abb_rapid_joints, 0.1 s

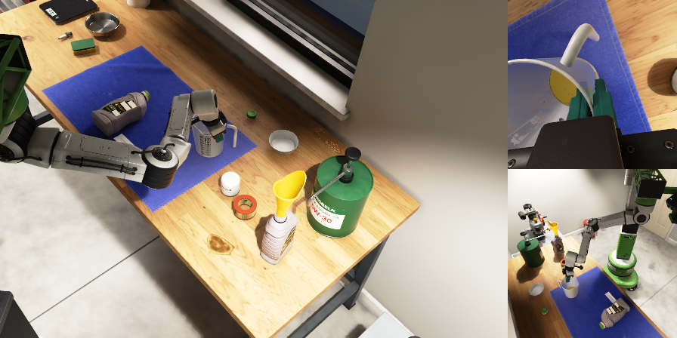R joints 91 74 -101 90 62 -67 63, 734 -487 109, 23 -18 -96, -84 -54 -10, 9. Torso joints 555. Camera -526 -581 1496, 63 -2 -78, 5 -100 7
MoveAbsJ [91.5,73.6,-101.3,89.6,61.8,-66.5,63.0], vmax, fine, tool0;
g_MoveTo 8.5;
Set_torso [554.6];

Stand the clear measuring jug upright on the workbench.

MoveAbsJ [91.5,73.6,-101.3,89.6,61.7,-66.5,63.0], vmax, fine, tool0;
g_MoveTo 36.5;
